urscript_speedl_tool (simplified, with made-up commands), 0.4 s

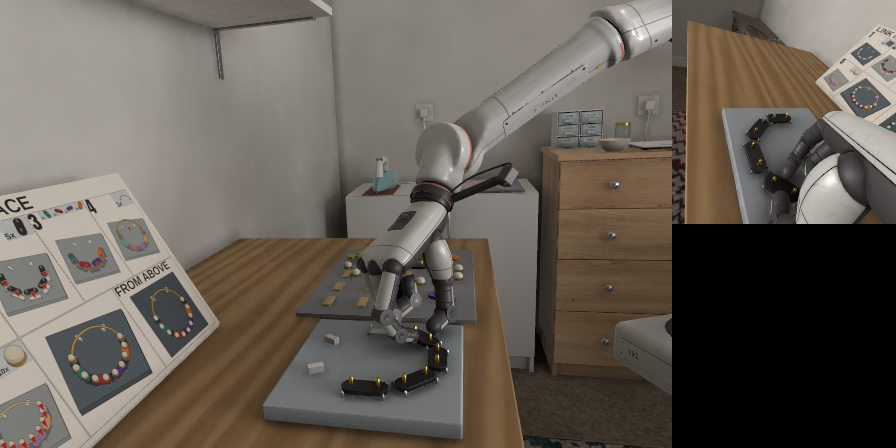R 99 308 625, 10 97 -20, -83 -3 -56, 9, tips 25 45 155, 25 87 157, 9 64 89, -14 60 80, -31 59 72. Base. Camera 334, -1 22 98, 100 6 0

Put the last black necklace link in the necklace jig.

speedl(in_tool([-0.007, -0.020, -0.098, -0.05, -0.01, 0.24]), a=5)
rq_move(228)
set_thumb([0.000, -0.004, 0.000])
set_index([-0.002, 0.008, 0.000])
set_middle([0.000, -0.002, 0.028])
set_ring([0.001, -0.007, 0.022])
set_little([0.001, -0.008, 0.017])
set_base([0.000, 0.000, 0.000])
